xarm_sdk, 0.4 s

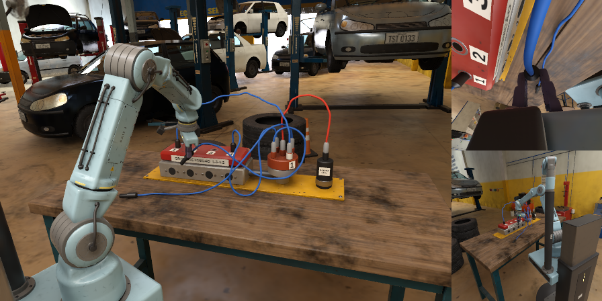R 534 131 152, 5 15 -99, -53 -83 -16, 19. Base. Camera -201 -666 529, 72 61 -33, 63 -78 -5
arm.set_servo_cartesian([534.4, 131.2, 152.3, -171.0, 2.0, -32.4])
arm.set_gripper_position(225)
base.move(0.0, 0.0, 0.0)

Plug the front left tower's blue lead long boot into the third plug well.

arm.set_servo_cartesian([573.2, 137.3, 190.0, -171.4, -13.6, -26.6])
arm.set_gripper_position(2)
